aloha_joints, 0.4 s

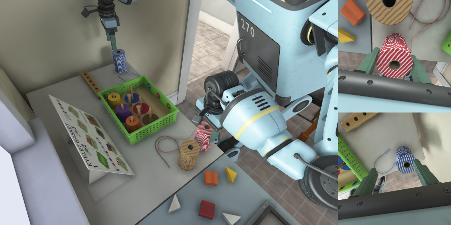R joints 103 41 -79 72 80 -88 19, 610 -321 869, 1 0 -100, 19 -98 0, 77. L joints 71 51 -71 134 58 -96 93, 331 204 792, 0 1 -100, 30 -95 -1, 63. Torso joints 411. Base. Camera 587 546 1327, -21 -63 -75, -97 25 6
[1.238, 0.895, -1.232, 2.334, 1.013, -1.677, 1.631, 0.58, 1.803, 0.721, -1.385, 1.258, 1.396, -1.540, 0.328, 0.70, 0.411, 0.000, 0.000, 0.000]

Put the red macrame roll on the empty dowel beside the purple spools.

[1.457, 0.906, -1.169, 2.437, 1.290, -1.792, 1.455, 0.53, 1.803, 0.721, -1.385, 1.258, 1.396, -1.540, 0.328, 0.70, 0.411, 0.000, 0.000, 0.000]
